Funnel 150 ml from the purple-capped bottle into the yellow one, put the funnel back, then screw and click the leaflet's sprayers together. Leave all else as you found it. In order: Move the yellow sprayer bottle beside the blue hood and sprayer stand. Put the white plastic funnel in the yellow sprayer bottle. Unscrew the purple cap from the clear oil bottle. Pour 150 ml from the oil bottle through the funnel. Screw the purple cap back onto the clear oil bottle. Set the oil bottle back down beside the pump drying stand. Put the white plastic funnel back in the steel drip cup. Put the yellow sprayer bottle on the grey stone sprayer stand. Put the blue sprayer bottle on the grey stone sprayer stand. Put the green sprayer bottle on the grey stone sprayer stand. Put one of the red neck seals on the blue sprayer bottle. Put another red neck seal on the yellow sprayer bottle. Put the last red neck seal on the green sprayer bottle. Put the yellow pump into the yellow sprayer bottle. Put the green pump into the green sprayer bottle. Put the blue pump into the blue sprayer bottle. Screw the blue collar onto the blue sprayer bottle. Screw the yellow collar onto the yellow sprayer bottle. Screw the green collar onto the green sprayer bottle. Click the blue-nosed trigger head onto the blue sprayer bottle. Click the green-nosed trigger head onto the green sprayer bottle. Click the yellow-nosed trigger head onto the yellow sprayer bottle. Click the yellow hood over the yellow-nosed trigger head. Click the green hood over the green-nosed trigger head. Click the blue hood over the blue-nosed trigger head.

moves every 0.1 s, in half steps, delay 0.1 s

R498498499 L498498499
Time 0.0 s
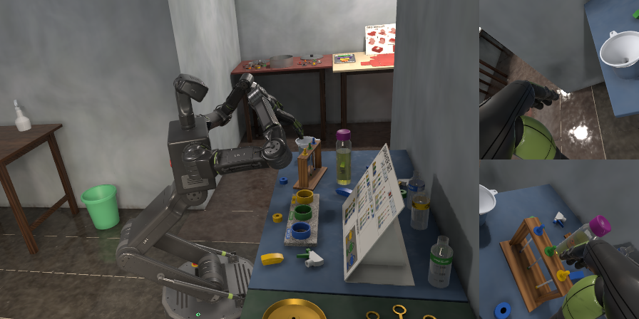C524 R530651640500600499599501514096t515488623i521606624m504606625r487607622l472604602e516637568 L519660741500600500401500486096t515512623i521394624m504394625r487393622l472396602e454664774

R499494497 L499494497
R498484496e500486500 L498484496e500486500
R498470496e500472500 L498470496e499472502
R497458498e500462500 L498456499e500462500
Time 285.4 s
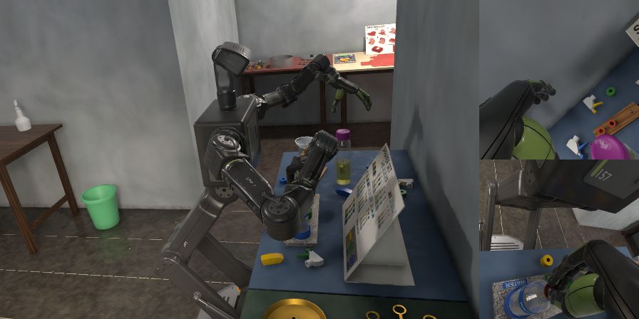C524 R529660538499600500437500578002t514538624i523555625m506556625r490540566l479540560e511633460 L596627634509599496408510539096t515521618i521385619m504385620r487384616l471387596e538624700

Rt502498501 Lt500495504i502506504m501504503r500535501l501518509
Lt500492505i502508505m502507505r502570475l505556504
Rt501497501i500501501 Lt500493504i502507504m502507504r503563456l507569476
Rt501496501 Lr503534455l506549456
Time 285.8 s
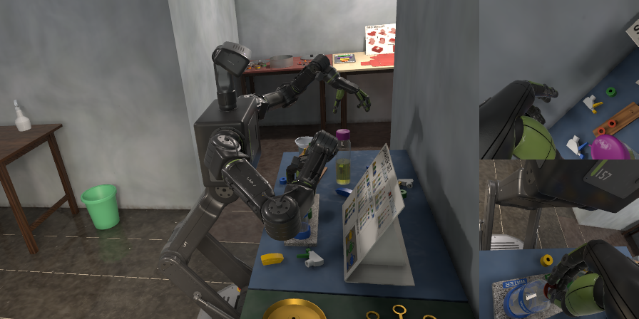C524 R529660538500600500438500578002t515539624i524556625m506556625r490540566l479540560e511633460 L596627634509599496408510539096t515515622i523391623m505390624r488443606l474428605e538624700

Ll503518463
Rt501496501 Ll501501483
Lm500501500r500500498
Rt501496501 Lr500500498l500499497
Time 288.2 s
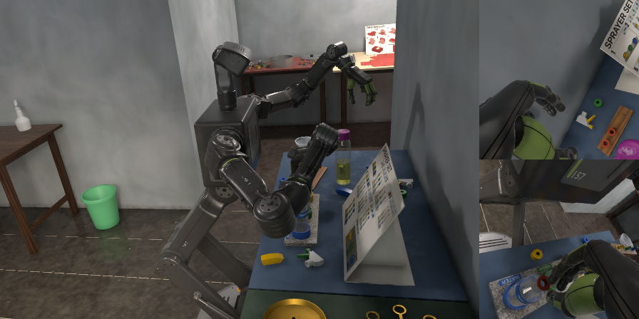C524 R534651534500600501457499590005t515537625i524557625m506556625r490540566l479540560e507628457 L606617631505600497436505577049t515484624i524421625m506419625r490460567l479461560e550622690

R535474456504560498500 L540550484504542501500t500498500i500505500m500505500
R535474456504560498500 L527586492502532501500t500501500i500501500m500500501
R534474458502560497500 L517612497502524501500t501489498i499506499m500504499r500499498l500500499
R535474459502560497500e447474485 L510622500503520499500t500498500i500501500m500501500r500500499l501500500
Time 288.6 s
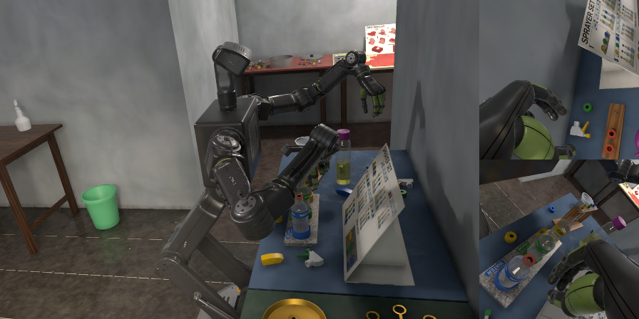C524 R542646524502600503500497600004t515537625i524556625m506556625r490540566l479540560e493624452 L614631628502600498461502592040t515481624i524427625m506426626r490460567l479461559e556626683

R535474459504560498500 L508624498501518498500t501487498i500507499m500508498r500500498l500500499
R535474456504560498500 L509626497500518500500t499503501i501498501m500499501r500500501l500500501
R535476456501560498500 L509626497502518501500
R537474457502562497500 L508622496502518501500r500500501
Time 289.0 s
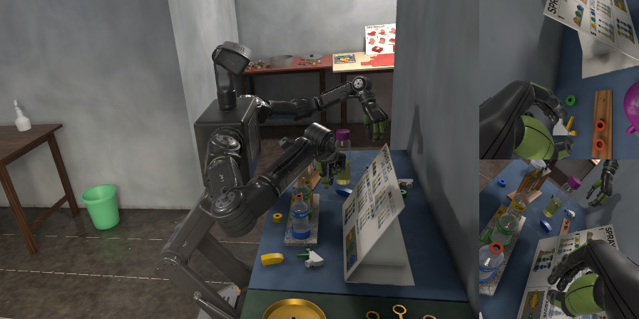C524 R550641515505600504545495589004t515537625i524556625m506556625r490540566l479540560e483619449 L617659628501600499475501597030t515474624i524430625m506430625r490460566l479461559e552638683

R535474459504560498500 L507610497503516499500i500499500m500499500
R534474458504560498500 L506588499501514498500t500501500
R535474456502562497500 L503558499500510500500
R535472459502562497500 L500526500
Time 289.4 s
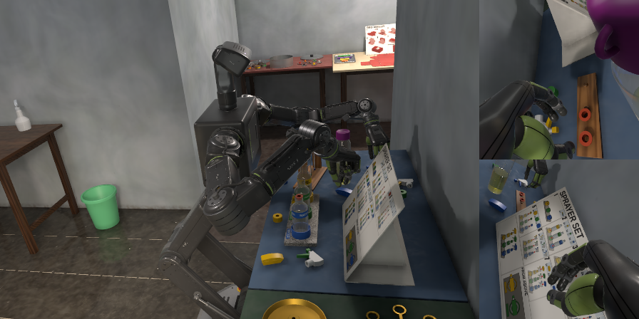C524 R559635505507600503579492560004t515537625i524556625m506556625r490540566l479540560e479617449 L619681627501600500486500599036t515479625i524428626m506428625r490460566l478461560e551646679

R535474459503560499500 L499506502
R534476461503558499500
R529478464501552498500
R523482474501540498500
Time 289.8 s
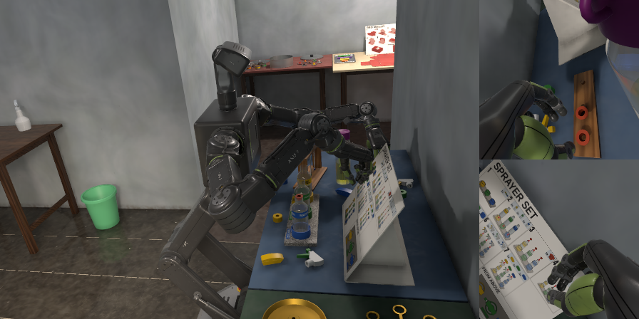C524 R567630496509600502598491520004t515537625i524556625m506556625r490540566l479540560e482616449 L619683627501600500487500599036t515479625i524428626m506428625r490460566l478461560e551648678

R514488483501526498500
R505494493501512498500
hold
hold
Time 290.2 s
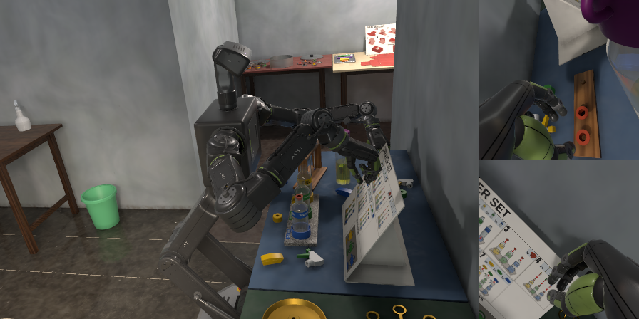C524 R570628493510599501599490503004t515537625i524556625m506556625r490540566l479540560e485616449 L619683627501600500487500599036t515479625i524428626m506428625r490460566l478461560e551648678

hold
hold
hold
R498498503
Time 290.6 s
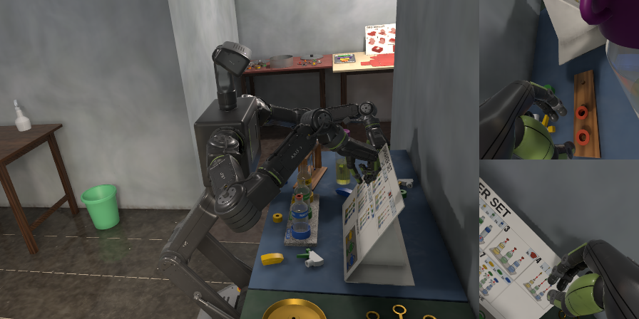C524 R570629493510599501599490504004t515537625i524556625m506556625r490540566l479540560e485616449 L619683627501600500487500599036t515479625i524428626m506428625r490460566l478461560e551648678

hold
hold
L499508502
L499522502
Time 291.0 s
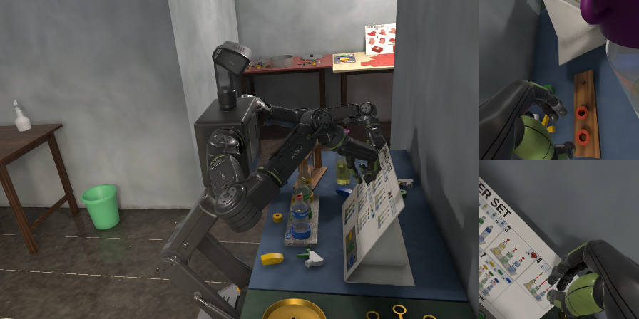C524 R570629493510599501599490504004t515537625i524556625m506556625r490540566l479540560e486616449 L619683627501600500487500599036t515479625i524428626m506428625r490460566l478461560e551648678

L496540502
L496550502501500498500e494514498
L499550502e495512497
L499542502
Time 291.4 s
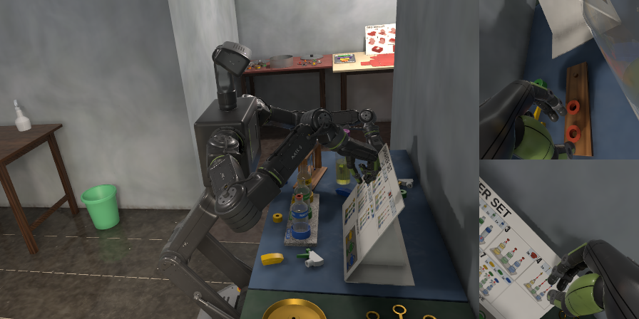C524 R570629493510599501599490504004t515537625i524556625m506556625r490540566l479540560e486616449 L619693628501600500487500599036t515479625i524428626m506428625r490460566l478461560e550650678

L497532501
L497522501
hold
hold
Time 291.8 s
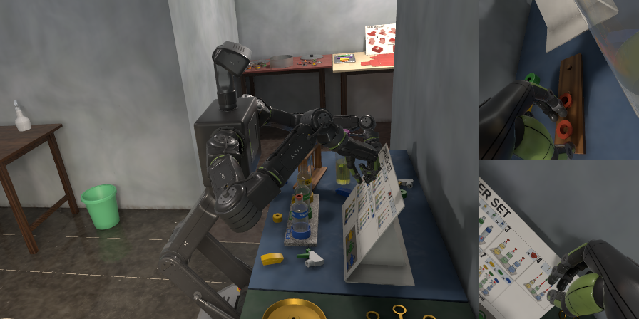C524 R570628493510599501599490504004t515537625i524556625m506556625r490540566l479540560e486616449 L619699628501600500487500599036t515479625i524429625m506428625r490460566l478461560e549652677

L499498502
L499498502
Lt500493500i500506500m500506500
Lt500487500i500512500m500512500
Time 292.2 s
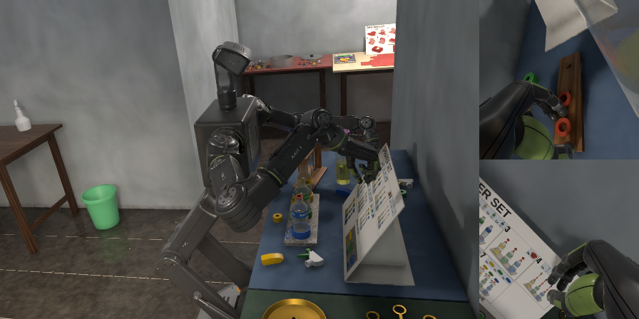C524 R570629493510599501599490504004t515537625i524556625m506556625r490540566l479540560e486616449 L619699628501600500487500599036t515478625i524428626m506428625r490460566l478461560e549653677

Lt500493500i500507500m500507500
Lt501494499i499503499m500503499r500500499l500500499
Lt501491497i499503498m500502498r500500497l501500497
Lt501490497m500503498
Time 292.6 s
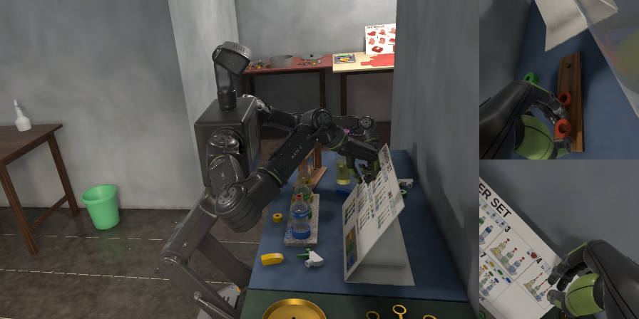C524 R570629493510599501599490504004t515537625i524556625m506556625r490540566l479540560e486616449 L619699628501600500487500599020t515471625i524436625m506435625r490460566l478461559e549653677

Li499505499m500504499r500500497l501499497
Li499506499r500500497l501500498
Lr500500497l500500498
L499492502r500500497l500500498
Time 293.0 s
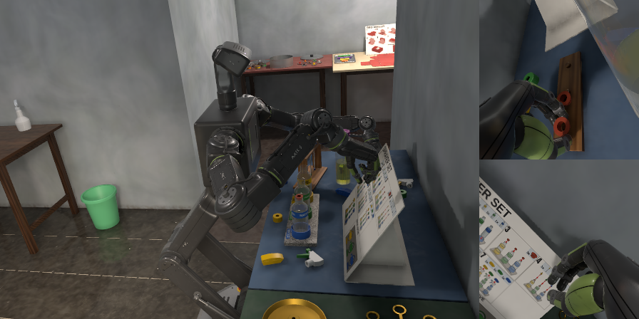C524 R570629493510599501599490504004t515537625i524556625m506556625r490540566l479540560e486616449 L619699628501600500487500599017t515468624i524436625m506437625r490460562l479460556e549653677

L497482501
L496460499500502500500t501494498m500502499r500499497l500499498
L492438497500506500500l500499498
L485412494500510500500r500499498l500499498
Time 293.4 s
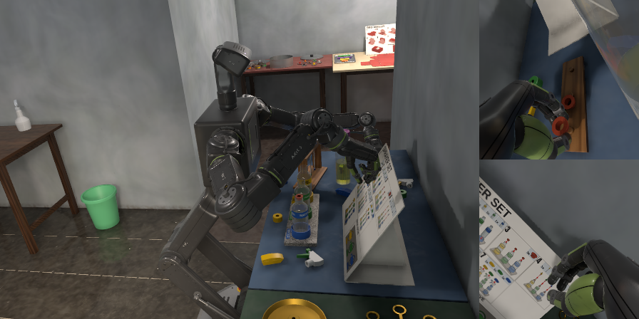C524 R570629493510599501599490504004t515537625i524556625m506556625r490540566l479540560e486616449 L619693628501600500488500599013t515466623i523437625m506439624r490460559l479460553e549651678

L477392491500514500500t501494499i500505499r500499498l500499498
L471380490500518500500
L467374487499520502500
L467374487501520503500t501492498r499499499
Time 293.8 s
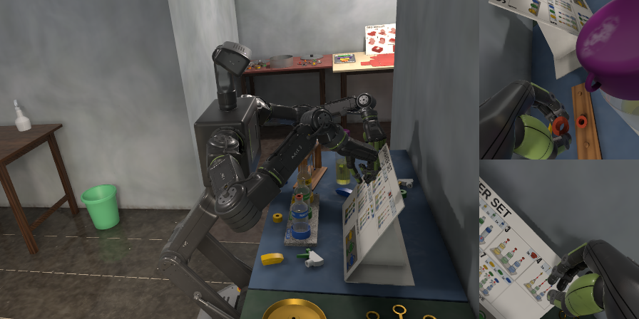C524 R570629493510599501599490504004t515537625i524556625m506556625r490540566l479540560e486616449 L614670625502600500499500600013t515466624i524438625m506439624r490459556l478458551e552644680

L467374487501520503500e528444490
L464376485499522502500
L460384484500522500500e521444490
L445404477500522500500i499506498m500503499r500499500e514448497
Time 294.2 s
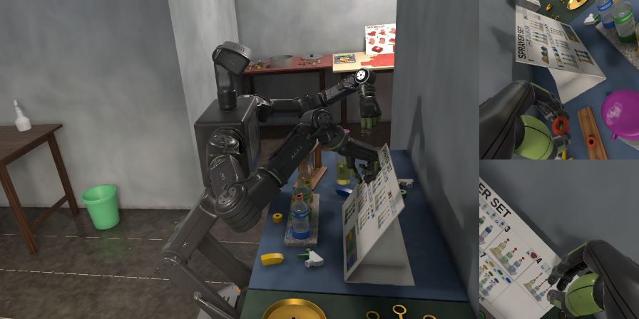C524 R570629493510599501599490504004t515537625i524556625m506556625r490540566l479540560e486616449 L606644622501600500515500599013t515466623i524438625m506439624r490458556l478458551e557633678

L428430470500522500500e502452511
L407460463499524502500e494476515
Re500494500 L390484456499524502500e492502512
L383496449499526502500e497514501
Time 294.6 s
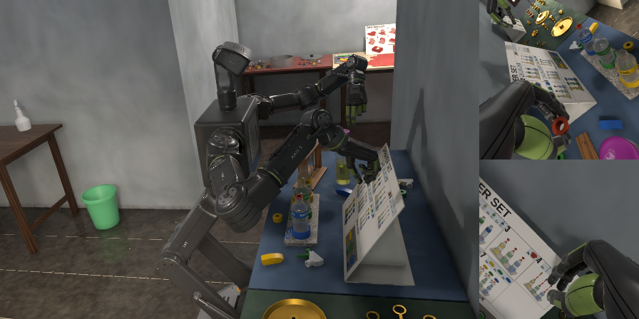C524 R570629493510599501599490504004t515537625i524556625m506556625r490540566l479540560e486616449 L589631615502600501532499595012t515466624i524438625m506440624r490457556l478458551e558624680

L383500449499526502500e501512496
L386510451499526502500e504514491
L387522452499528502500e508518481
L400544458498534503500e506532480
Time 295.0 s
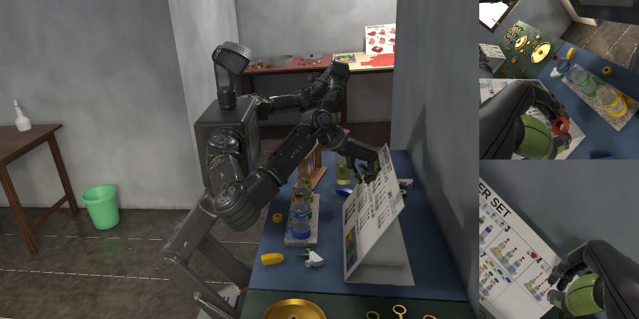C524 R570629493510599501599490504004t515537625i524556625m506556625r490540566l479540560e485615449 L565633604502600501550498587012t515466624i524438625m506440624r490457556l478458551e558626680

L413568464498538503500t502492498m500502500
L427586469499538502500
L439588475499536502500
L454570483499528502500
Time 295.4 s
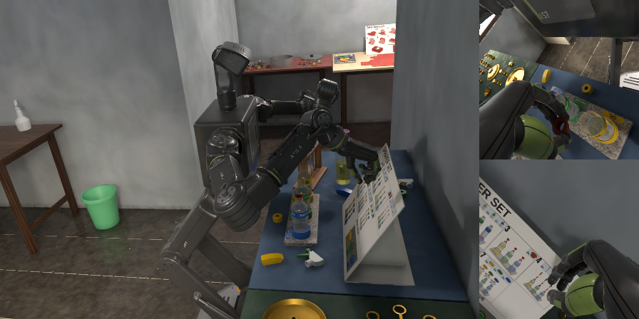C524 R570629493510599501599490504004t515537625i524556625m506556625r490540566l479540560e485615449 L547648597501600501572499570012t515466624i524438625m507440625r490457556l478458551e559635675

L470544491500518500500
L485520497500508500500
hold
hold
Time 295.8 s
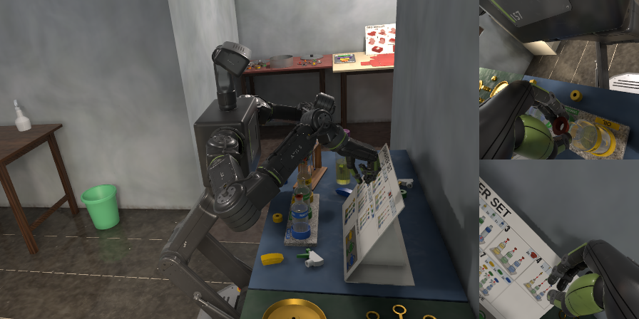C524 R570629493510599501599490504004t515537625i524556625m506556625r490540566l479540560e485615449 L542657595501600501579499561012t515466624i524438625m507440625r490457556l478458551e558642672

hold
L499502502497500501500
L499506502
L499512502499500502500
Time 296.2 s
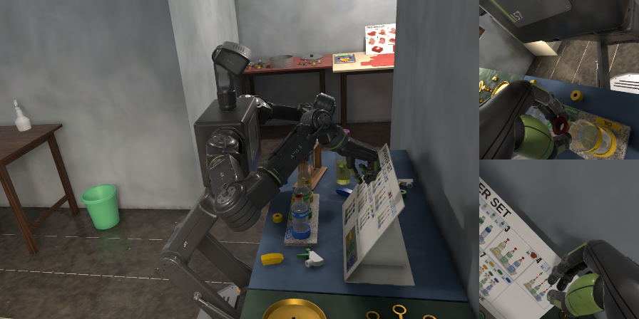C524 R570629493510599501599490504004t515537625i524556625m506556625r490540566l479540560e485615449 L542657594500600500579500561012t515466624i524438625m507440625r490457556l478458551e558642672

L498514503499500502500
L498514503
L499510502
hold
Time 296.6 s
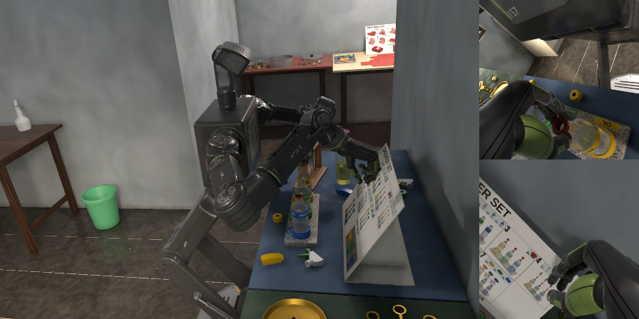C524 R570629493510599501599490504004t515537625i524556625m506556625r490540566l479540560e485615449 L542660594499600499579501561012t515466624i524438625m507440625r490457556l478458551e556644673

L499500502
hold
hold
Lt501496499i499503499m500501500
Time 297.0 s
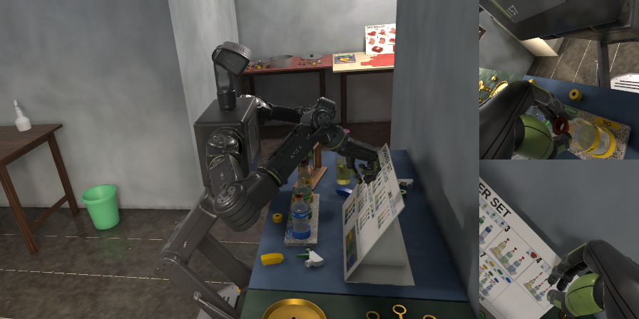C524 R570629493510599501599490504004t515537625i524556625m506556625r490540566l479540560e485615449 L542660594499600499579501561012t515466624i524438625m507440624r490457556l478458551e556644673

Lt499500500i500501500m500500501
Lt500502500i500498500m500498500
Lt500504500i500496500m500495500
Lt500506500i500493500m500492500r500501502l500501501
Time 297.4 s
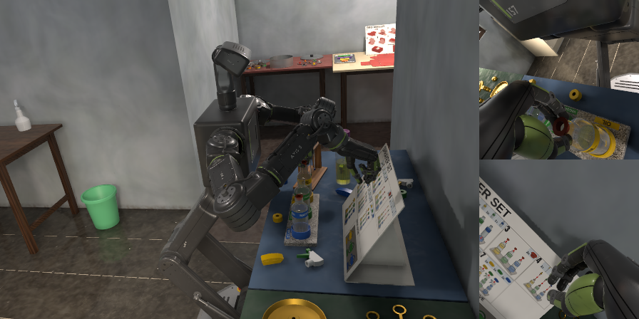C524 R570629493510599501599490504004t515537625i524556625m506556625r490540566l479540560e485615449 L542660594500600499579501561016t515468624i524437625m506439624r490457556l478458551e556644673

Lt500506500i500495500m500491501r500503503l501503503
Lm500492501r500502506l501502505
Lm500498500r500501504l500501503
L498494503m500501500l500500502
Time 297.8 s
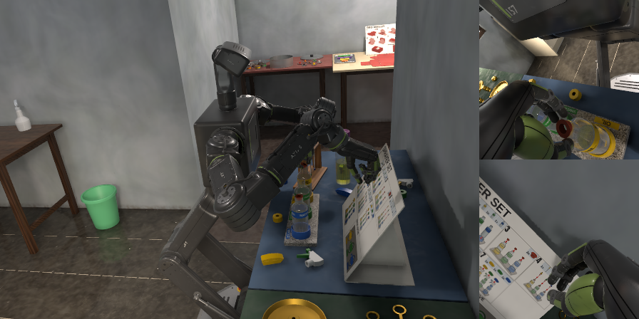C524 R570629493510599501599490504004t515537625i524556625m506556625r490540566l479540560e485615449 L542661594500600499579501561029t515474624i524431625m507429625r490460561l479461555e556644673

L498486503i499500500r500500502l500500502
L497480501
L494480498503500499500r500500502
L491484499r500500502l501500502
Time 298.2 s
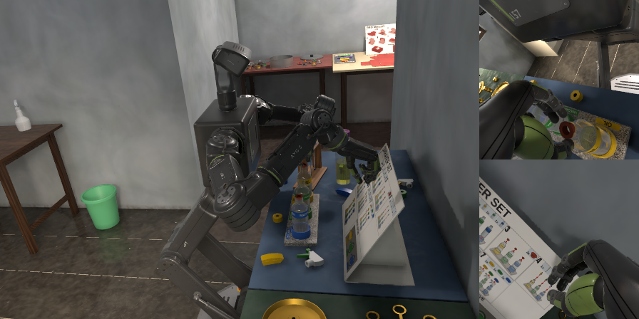C524 R570629493510599501599490504004t515537625i524556625m506556625r490540566l479540560e485615449 L542658594500600499579501561029t515475624i523431625m506431625r490460563l478461557e557643673

Lr500500502
Lr500500502
Ll500500501
hold
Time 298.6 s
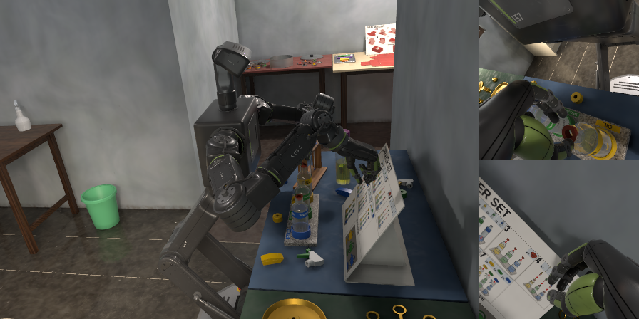C524 R570629493510599501599490504004t515537625i524556625m506556625r490540566l479540560e485615449 L541656594500600500579500561029t515475624i523431625m506431625r490460565l479461559e558642671

Lt500497500i500504500m500504500
hold
Lt500497500i500504500m500505500
Lt500497500i500504500m500505500
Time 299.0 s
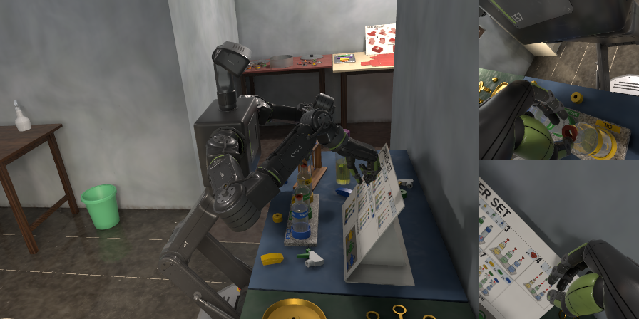C524 R570629493510599501599490504004t515537625i524556625m506556625r490540566l479540560e485615449 L541657594500600500579500561023t515472624i523434625m506434625r490460566l479461559e558642671

Li500504500m500505500
Lt500497500i500504500m500505500
Lt500497500i500504500m500505500
Lt500497500i500504500m500504500
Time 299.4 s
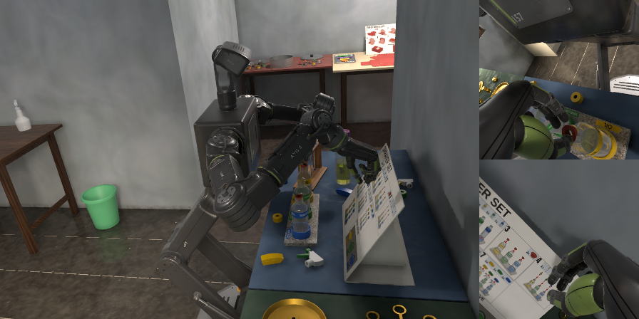C524 R570629493510599501599490504004t515537625i524556625m506556625r490540566l479540560e485615449 L541657594500600500579500561015t515469624i523439625m506440625r490460566l479461559e558642671

Lt500497500i500504500m500503500
Lt500497500i500503500
Lt500497500
Lt500499500
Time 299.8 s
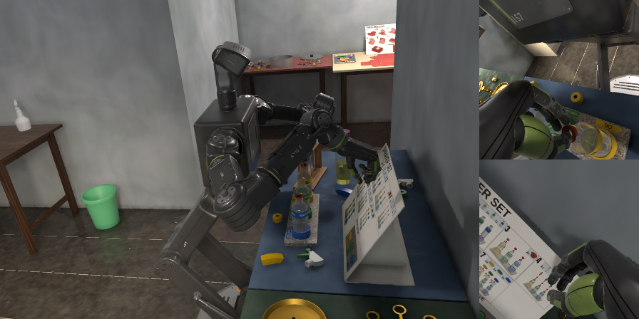C524 R570629493510599501599490504004t515537625i524556625m506556625r490540566l479540560e485615449 L541657594500600500579500561007t515465624i523443625m506444625r490460566l479461559e558642671

Lt500494499i500503499m500503499r500500499
Lt500498500i500501500m499500500r500500501
Lt500494498i499503499m500503499r500500499
Lt500502501i500499501m500499501r500500501
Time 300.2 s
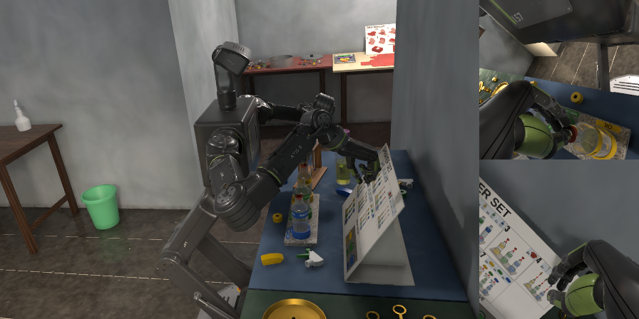C524 R570629493510599501599490504004t515537625i524556625m506556625r490540566l479540560e485615449 L541657594500600500579500561001t515462624i523445625m506445625r490460566l479461559e558642671

L501502503t500495499i500502499m500502499r500500499l500500499
L501510503t501489496i499505498m499505497r500500497l501500497
L501514503t500501501i500499500m500498500r500500501l501500500
L499512504r500500501l500500501
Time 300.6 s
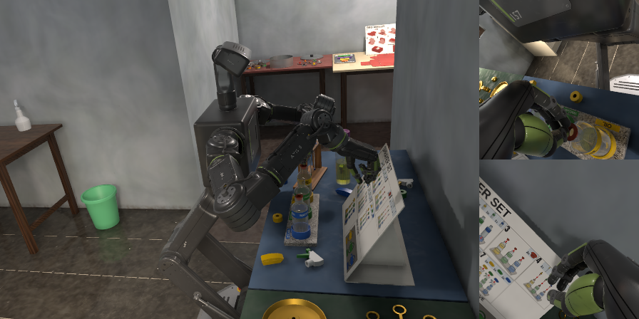C524 R570629493510599501599490504004t515537625i524556625m506556625r490540566l479540560e485615449 L541658594500600500579500561000t516457622i523447624m506448623r490460564l479461558e558643672

L499510504r500500502
L499508502l500500501
L499506502
Lt499502500
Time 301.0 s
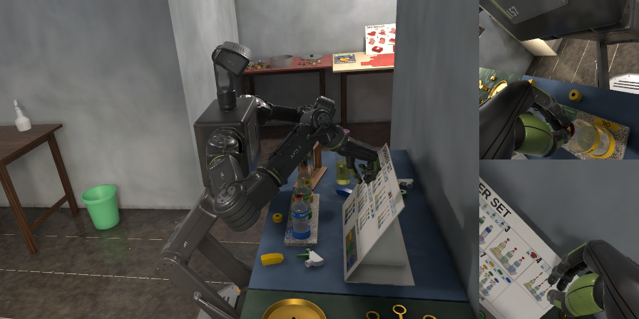C524 R570628493510599501599490504004t515537625i524556625m506556625r490540566l479540560e485615449 L542660594500600500579500561002t516461624i523445625m506444625r490460566l479461559e557644672

hold
hold
Lt499502501
L499498502t499517500i501485500m500487500
